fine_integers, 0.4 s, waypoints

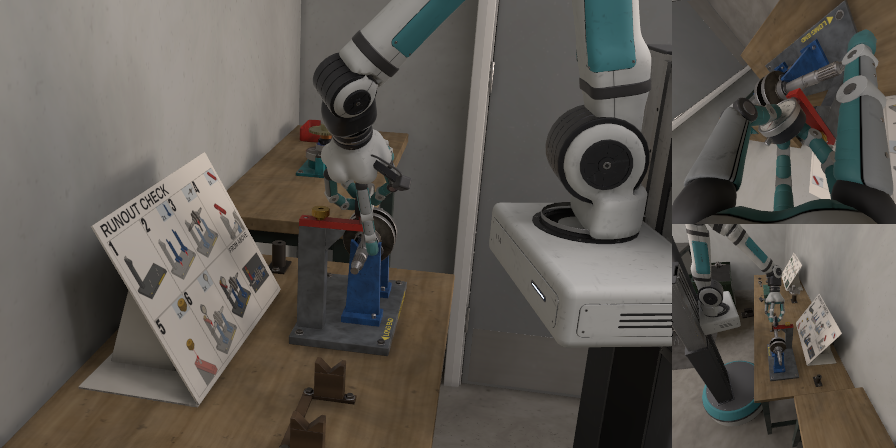R 353 -189 259, -20 -55 -81, 95 -30 -3, 20, tips 0 -19 146, 98 -32 141, 11 14 146, -11 14 146, -89 -29 145. Base. Camera 515 1033 657, -9 -94 -34, -100 9 3
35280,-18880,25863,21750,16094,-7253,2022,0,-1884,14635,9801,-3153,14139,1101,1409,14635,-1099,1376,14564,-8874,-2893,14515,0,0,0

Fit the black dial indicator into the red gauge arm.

35231,-18901,25526,21767,16108,-7240,2233,0,-1988,14634,9901,-3153,14139,1149,1447,14614,-1190,1411,14571,-8957,-2908,14521,3,2,1
